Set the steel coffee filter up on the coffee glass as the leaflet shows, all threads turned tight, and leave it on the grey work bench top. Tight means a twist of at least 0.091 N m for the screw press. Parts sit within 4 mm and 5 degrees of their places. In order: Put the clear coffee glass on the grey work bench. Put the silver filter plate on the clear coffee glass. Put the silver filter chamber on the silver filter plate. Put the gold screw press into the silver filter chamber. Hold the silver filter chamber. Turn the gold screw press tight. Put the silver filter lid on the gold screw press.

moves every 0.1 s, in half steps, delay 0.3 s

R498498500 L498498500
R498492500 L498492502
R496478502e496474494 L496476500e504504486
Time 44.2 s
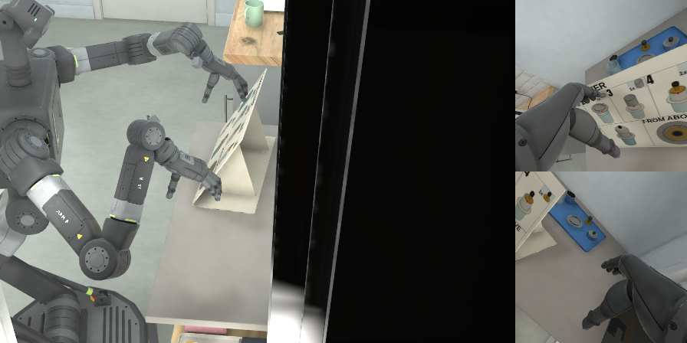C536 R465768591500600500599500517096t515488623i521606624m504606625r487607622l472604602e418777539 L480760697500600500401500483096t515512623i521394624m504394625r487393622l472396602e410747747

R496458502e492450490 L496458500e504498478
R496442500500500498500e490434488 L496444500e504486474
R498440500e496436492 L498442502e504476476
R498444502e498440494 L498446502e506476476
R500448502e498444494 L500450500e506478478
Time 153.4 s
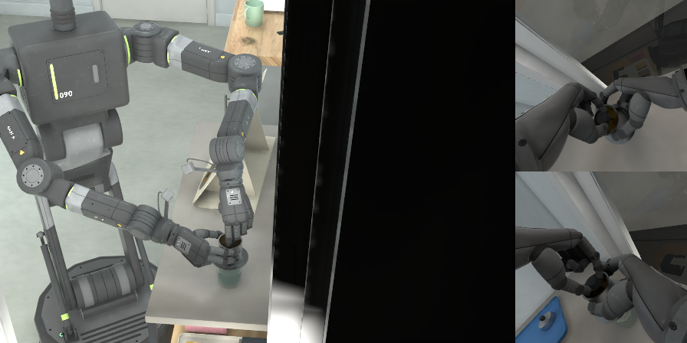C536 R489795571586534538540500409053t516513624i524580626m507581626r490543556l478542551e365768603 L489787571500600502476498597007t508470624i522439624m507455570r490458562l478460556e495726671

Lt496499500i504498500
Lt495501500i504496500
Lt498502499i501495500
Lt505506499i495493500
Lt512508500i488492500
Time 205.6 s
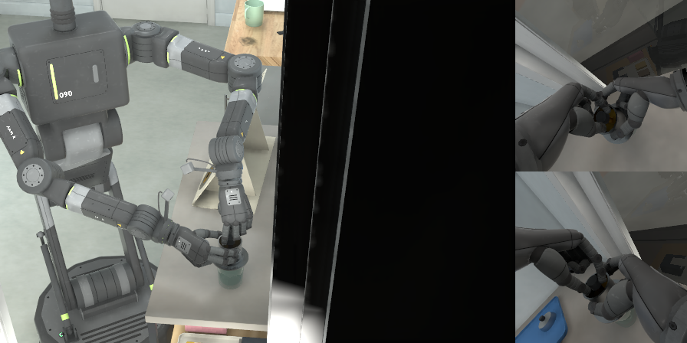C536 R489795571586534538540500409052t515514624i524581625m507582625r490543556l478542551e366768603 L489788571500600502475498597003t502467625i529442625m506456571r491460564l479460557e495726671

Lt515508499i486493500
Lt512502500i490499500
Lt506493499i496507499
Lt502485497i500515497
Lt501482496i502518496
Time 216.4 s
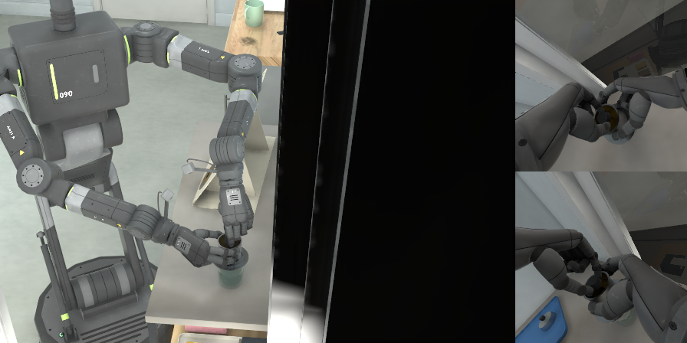C536 R489795571586534538541500409052t515514624i524580625m506582625r490543556l478542551e365768603 L489787571500600502475498597009t515470625i516436625m506456571r491460564l479460557e495726671

Lt496479496
Li500517495
Lt499479496i499516495
Lt490496499i505499501
Lt488499498i506494501
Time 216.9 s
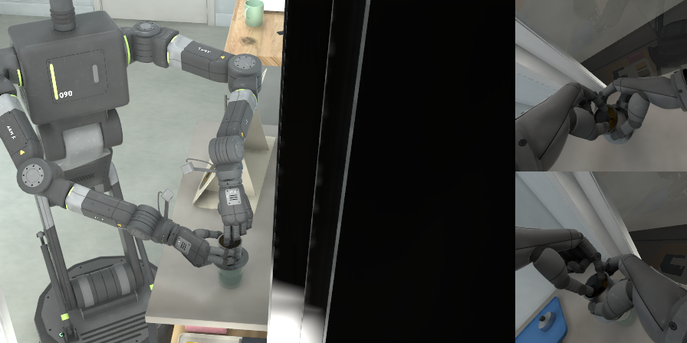C536 R489795571586534538540500408052t515514624i524581625m506582625r490543556l478542551e366768603 L489787571499600502476498597005t511469626i524441624m506456571r491460564l479460557e495726671

Ri498481497m500482496 Lt489500498i504492501
Lt499503499i498492500
Lt508507500i491492500
Lt514508500i486492500
Lt514505499i488497500
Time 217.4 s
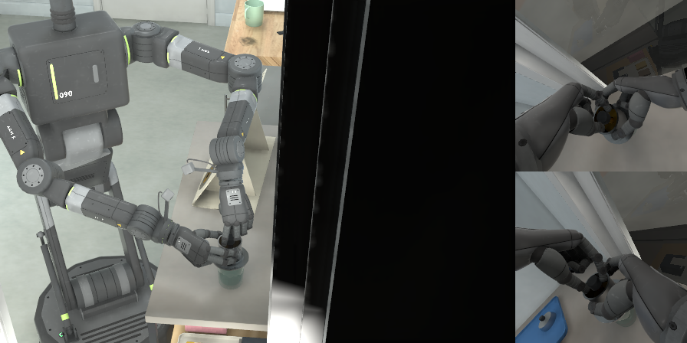C536 R489795571586534538540500409052t515514624i524581625m507582625r490543556l478542551e365768603 L489788571500600502475498597004t501467625i531440625m506456571r491460564l479460557e495727671

Lt508497499i493504500
Lt503488498i499512498
Lt501482496i502518496
Lt497483496i503517495
hold
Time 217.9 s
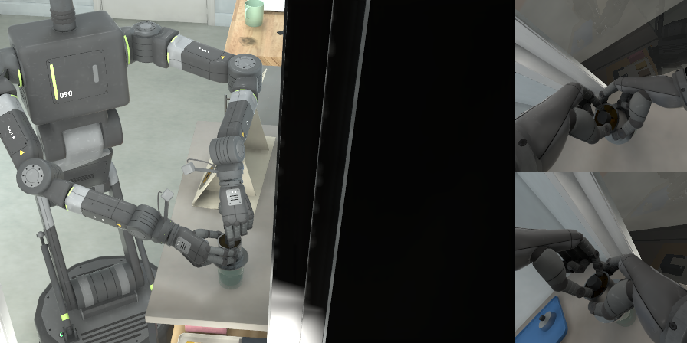C536 R489795571586534538541500409052t515514624i524580625m507582625r490543556l478542551e365768603 L489788571500600502476498597014t516473624i515433625m506456571r491460564l479460557e495727671

Lt497483495
Lt497482495i504517494
Lt496481495
Li505518494
Lt496480495i503518494
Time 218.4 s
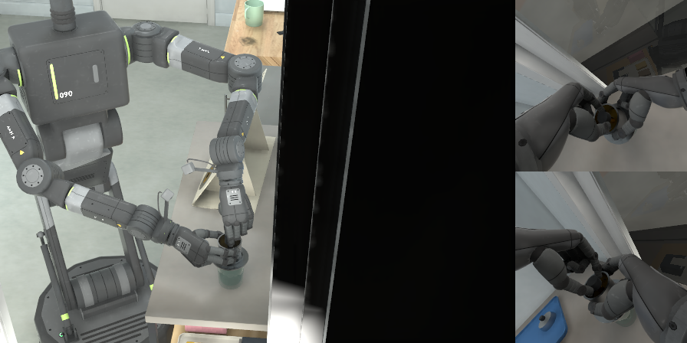C536 R489795571586534538540500409052t515514624i524580625m507582625r490543556l478542551e365768603 L489788571500600502475498597009t515470625i516436625m506456571r491460564l479460557e495726671

Lt497479496i502518495
Li499517495
Lt490495499i504500500
Lt488498499i505496501
Lt488499498i505494501
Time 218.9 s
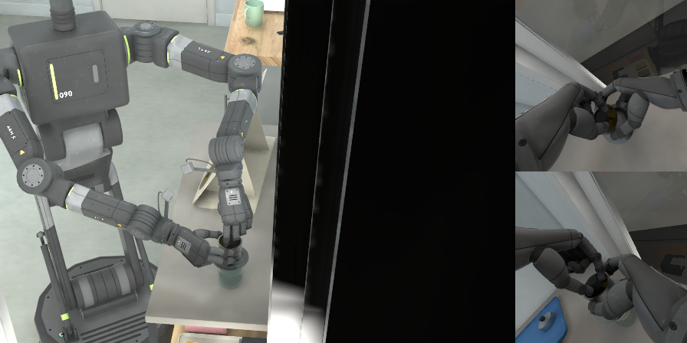C536 R489795571586534538540500408052t515514624i524581625m507582625r490543556l478542551e365768603 L489787571499600502476498597005t511468626i525442625m506456571r491460564l479460557e495726671

Lt497501499i501494501
Lt505506499i494492500
Lt512508499i488491500
Lt515507500i486494500
Lt511501499i491500499
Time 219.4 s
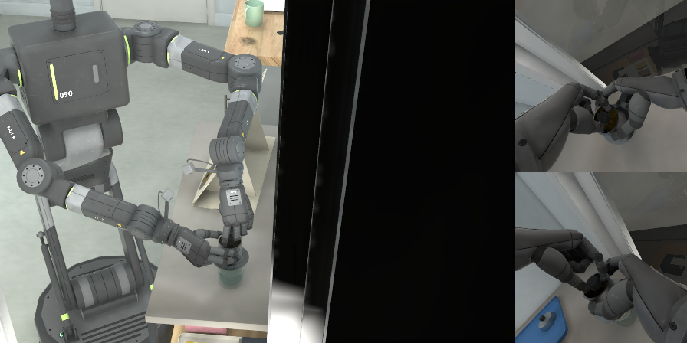C536 R489795571586534538541500409052t515514624i524581625m507582625r490543556l478542551e365768603 L489788571500600502475498597004t500467625i530440625m506456571r491460564l479460557e495727671

Lt505491498i497509498
Lt501484496i501516496
Lt501482496i502517496
Lt497484496
Lt497484496i503516495
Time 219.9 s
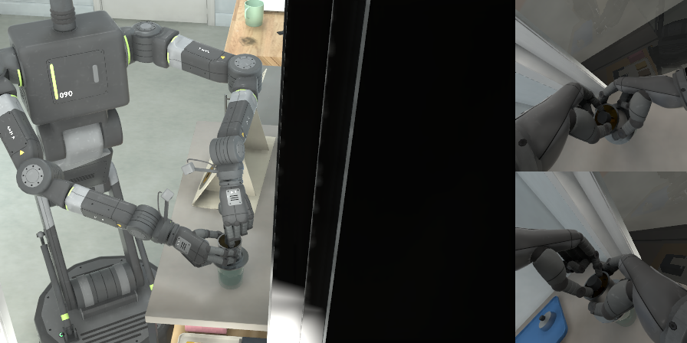C536 R489795571586534538541500409052t515514624i524580625m507582625r490543556l478542551e365768603 L489788571500600502475498597012t516472624i515434624m506456571r491460564l479460557e495727671

Lt497483496i504517495
Lt497482495i505517494
Lt496481495
Lt496480495i503518494
Lt496479496i502518495
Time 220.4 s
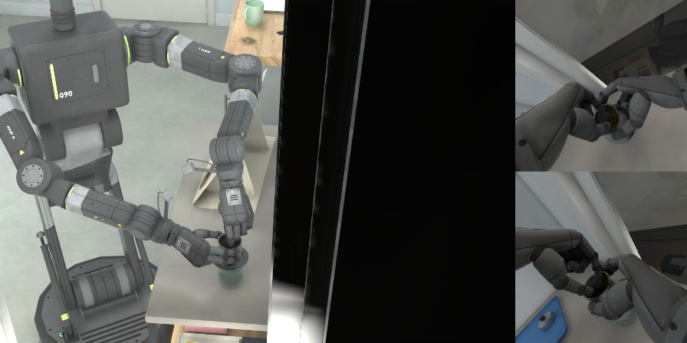C536 R489795571586534538540500409052t515514624i524580625m507582625r490543556l478542551e365768603 L489787571500600502475498597009t515470625i517436625m506456571r491460564l479460557e495726671

Li501518495
Lt498479496i498517495
Lt489497498i504498500
Lt487499498i506494501
Lt490500498i505493501
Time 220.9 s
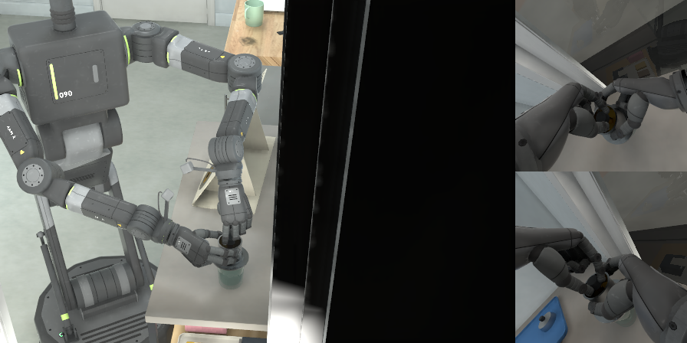C536 R489795571586534538540500408052t515514624i524581625m507582626r490543556l478542551e366768603 L488787571499600502476498597003t511468626i526444624m506456571r491460564l479460557e495726671

Lt501504499i498492500
L496496502t510508500i490492500
Lt515508500i486493500
Lt513503500i489498500
Lt507495499i495505499
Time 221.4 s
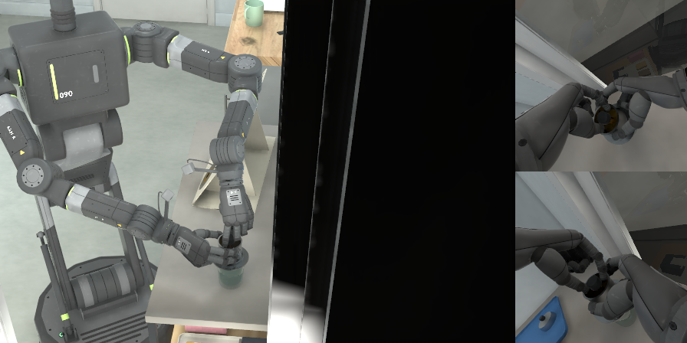C536 R489795571586534538541500409052t515514624i524580625m507582626r490543556l478542551e365768603 L490788571500600502475498597007t502469624i528437625m506456571r491460564l479460557e495726671

Lt502486497i500514497
Lt501482496i502518496
Lt497484496
Lt497484495i503516495
Lt497483495
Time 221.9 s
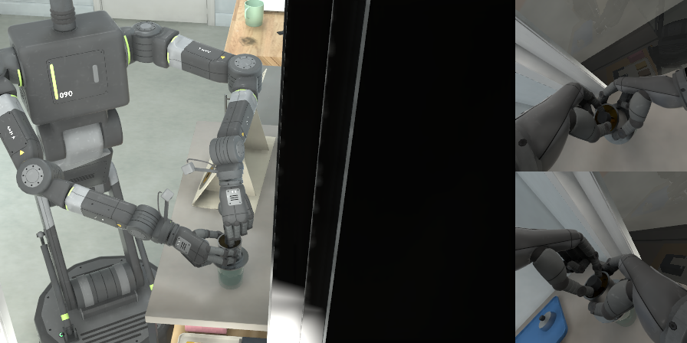C536 R489795571586534538541500409052t515514624i524580625m507582626r490543556l478542551e365768603 L489788571500600502476498597010t516471624i516436625m506456571r491460564l479460557e495726671

Lt497482495i504517494
Lt496481495i504517494
Lt496480495i504518494
Lt496479496
Li500518494
Lt498479496
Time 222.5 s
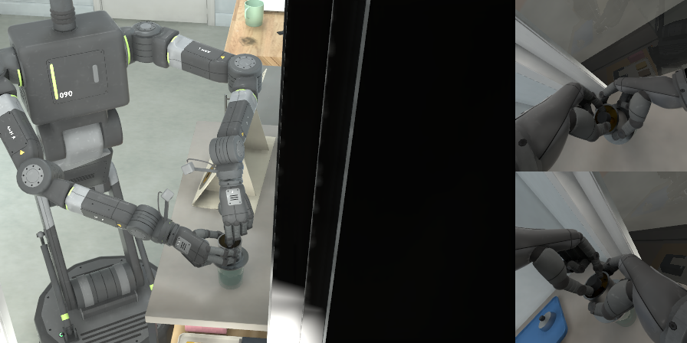C536 R489795571586534538540500409052t515514624i524580625m507582625r490543556l478542551e365768603 L489787571500600502475498597008t514470625i521437625m506456571r491460564l479460557e495726671

Lt490496499i505500501
Lt488498498i506495501
Lt489499498i506494501
Lt498502499i500493500
Lt507507500i492492500
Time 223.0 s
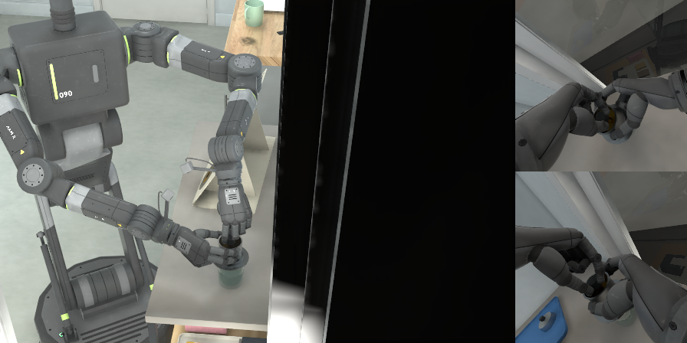C536 R489794571586534538540500408052t515514624i524581625m507582626r490543556l478542551e366768603 L488787571499600502476498597003t509468627i526445624m506456571r491460564l479460557e495726671

Lt513508500i486492500
Lt514506499i486495500
Lt509499499i492502500
Lt504490498i498511498
Lt502483496i502518496
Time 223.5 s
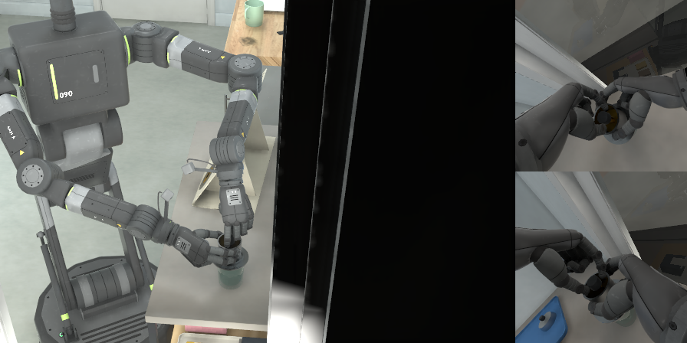C536 R489795571586534538541500409052t515514624i524580625m507582626r490543556l478542551e365768603 L489788571500600502475498597012t507472625i523433625m506456571r491460564l479460557e495726671

Lt498483496i503517495
Lt497484496
Lt497484496i503516495
Lt497483495i504517494
Lt497482495i505517494
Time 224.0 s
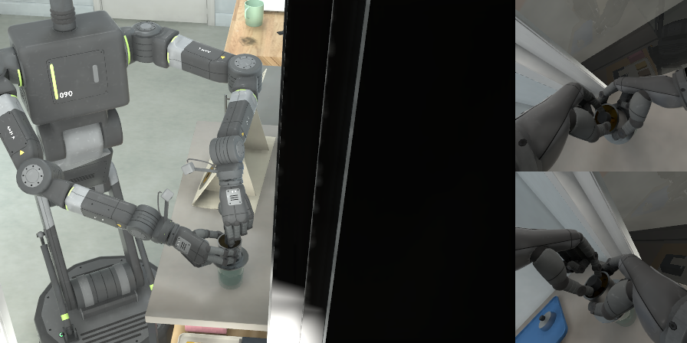C536 R489795571586534538541500409052t515514624i524580625m507582625r490543556l478542551e365768603 L489788571500600502475498597009t515470624i515436625m506456571r491460564l479460557e495726671

Lt496481495
Lt496480496i503518495
Lt497479496i501518495
Li500517495
Lt490495499i504501500
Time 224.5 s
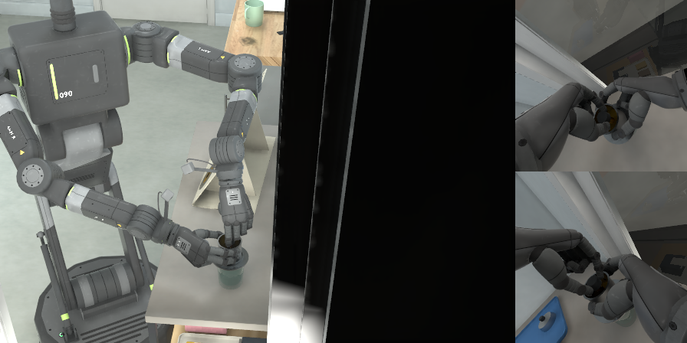C536 R489795571586534538540500408052t515514624i524580625m507582625r490543556l478542551e365768603 L489787571500600502475498597008t513469625i522437625m506456571r491460564l479460557e495726671

Lt489497498i505498500
Lt489499498i506495501
Lt496500499i502495501
Lt504506500i495493500
Lt511508500i488492500
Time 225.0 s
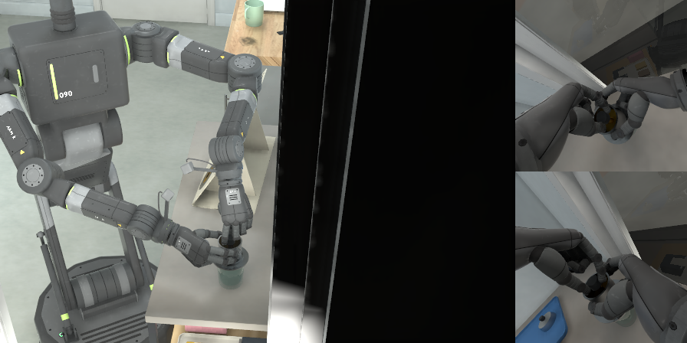C536 R489795571586534538540500409052t515514624i524580625m507582626r490543556l478542551e366768603 L489787571500600502475498597003t502467625i529442625m506456571r491460564l479460557e495726671

Lt515507500i485493500
Lt512502500i490499500
Lt506493498i496507498
Lt502485497i501515497
Lt501482496i502517496
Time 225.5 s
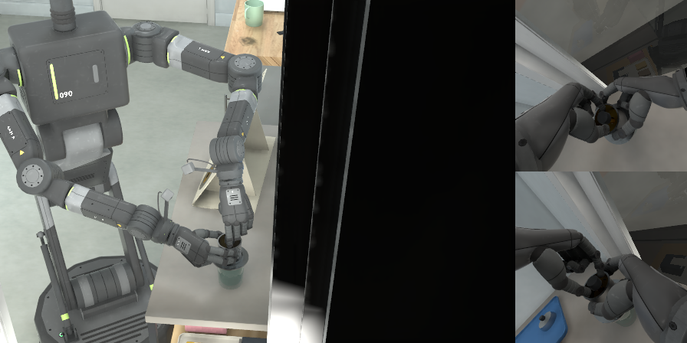C536 R489795571586534538541500409052t515514624i524580625m507582626r490543556l478542551e365768603 L489787571500600502476498597015t513474625i517432625m506456571r491460564l479460557e495726671

Lt497484496i503516496
Lt497484495i503516495
Lt497483495i504517494
Lt497482495i504517494
Lt496481495
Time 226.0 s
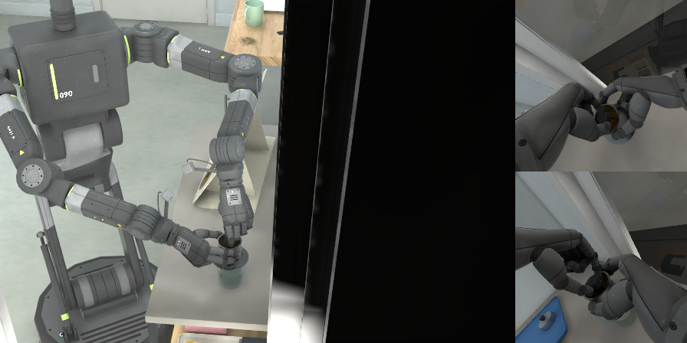C536 R489795571586534538541500409052t515514624i524580625m507581625r490543556l478542551e365768603 L489787571500600502475498597009t515470625i516436625m506456571r491460564l479460557e495726671

Lt496480495i503518494
Lt496479496
Li501518495
Lt498479496i498517495
Lt490496498i505499500
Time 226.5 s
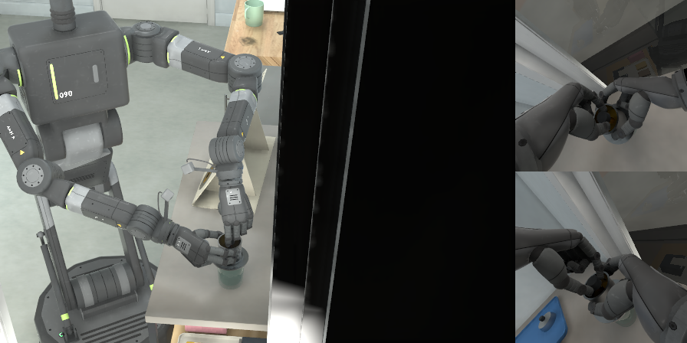C536 R489795571586534538540500408052t515514624i524580625m507582625r490543556l478542551e365768603 L489787571500600502475498597007t513469625i523439625m506456571r491460564l479460557e495726671

Lt488499498i507495500
Lt489499498i505494501
Lt499503499i499493501
L496496502t508507500i491492500
Lt514508500i486492500
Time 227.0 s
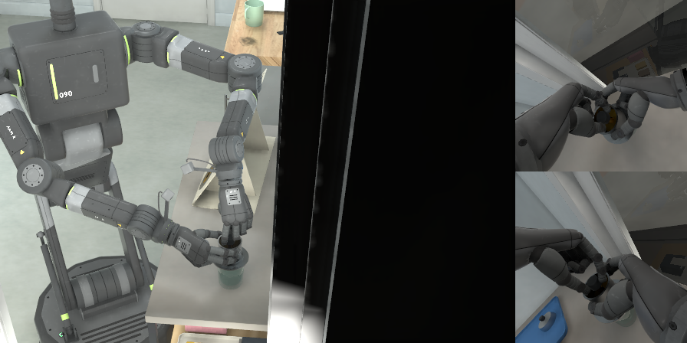C536 R489795571586534538540500409052t515514624i524580625m507582626r490543556l478542551e366768603 L489787571500600502475498597004t501467625i530441625m506456571r491460564l479460557e495726671

Lt513504500i487496500
Lt508497499i493504499
Lt503488497i499513497
Lt501482496i502518496
Lt498484496i503517496
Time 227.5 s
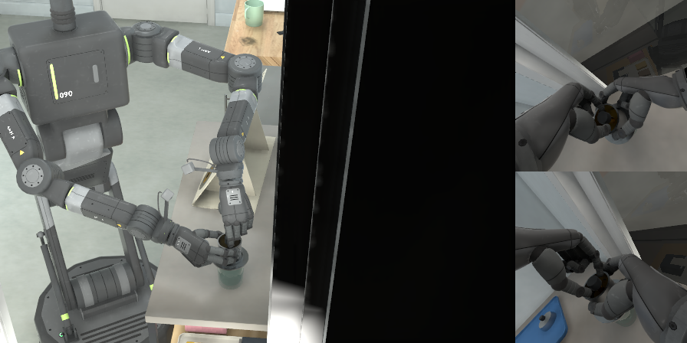C536 R489795571586534538541500409052t515514624i524580625m507581625r490543556l478542551e365768603 L489787571500600502475498597015t515474625i516431625m506456571r491460564l479460557e495726671

Lt497484496
Lt497483495i503516494
Lt497482495i504517494
Lt497481495i505517494
Lt496480495
Lt496480496i502518495
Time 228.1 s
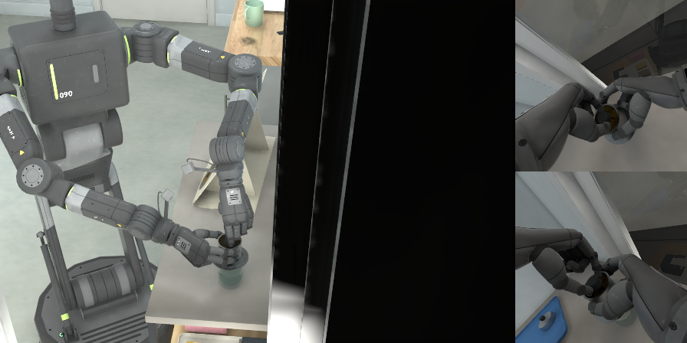C536 R489795571586534538540500409052t515514624i524580625m507581625r490543556l478542551e365768603 L489787571500600502475498597009t515470625i516436625m506456571r491460564l479460557e495726671

Lt497480496i500518495
Lt499479496i500517495
Lt490495499i504502500
L504500500t488498498i505497500
Li505494501
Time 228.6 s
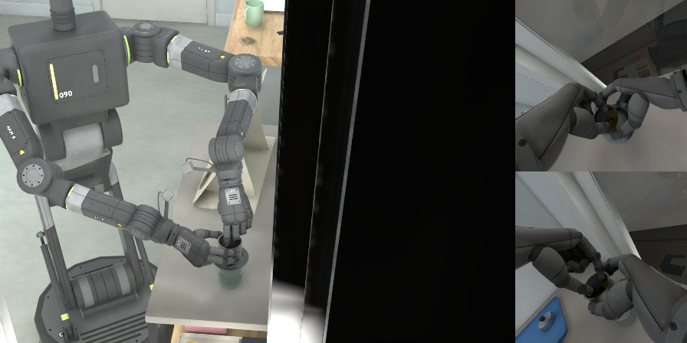C536 R489795571586534538540500408052t515514624i524581625m507582625r490543556l478542551e365768603 L489787571499600502475498597005t511469626i524441625m506456571r491460564l479460557e495726671

Lt497501499i501494500
Lt505507500i494493500
Lt512508500i487492500
Lt515507500i486494500
Lt511500499i491500499
